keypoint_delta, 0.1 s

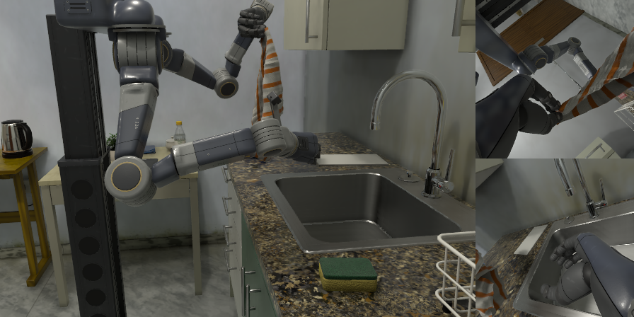R 152 262 1026, -11 42 90, 99 0 12, 43, tips 15 18 125, 21 76 126, 4 76 126, -12 76 121, -28 79 109. L 73 -42 1204, 43 19 -88, 89 -27 37, 0, tips 15 -43 123, 22 -51 126, 8 -50 126, -13 -46 122, -27 -49 109. Base. Camera 1334, 0 27 96, 100 1 0

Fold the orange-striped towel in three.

R500500500496500500505500501t500500500i500500500r500500500l500500500 L513502503475498488473496491t505470483i496522490m497512494r500499500l500500500 B500500500
